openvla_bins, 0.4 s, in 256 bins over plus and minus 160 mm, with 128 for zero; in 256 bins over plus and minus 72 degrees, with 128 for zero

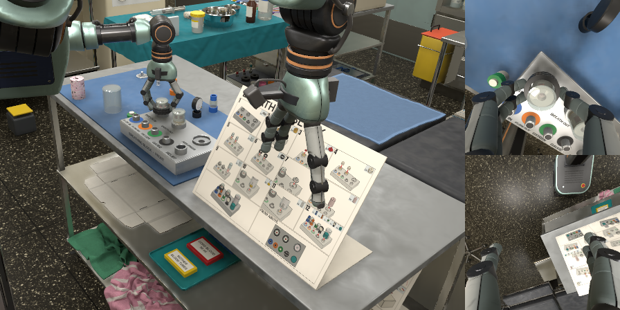R 88 18 712, -6 86 51, -34 -50 80, 126, tips 0 -75 146, 12 74 147, -12 74 147. L -215 -151 1513, -7 86 51, 98 16 -14, 47, tips 0 33 145, 12 -32 146, -12 -31 147. Base. Camera 736, 6 -86 -51

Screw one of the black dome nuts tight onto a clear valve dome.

128 128 128 128 128 128 255 128 128 128 128 128 128 128 128 128 127 128 128 123 202 172 65 128 128 128 128 128 128 128 128 128 128 128 128
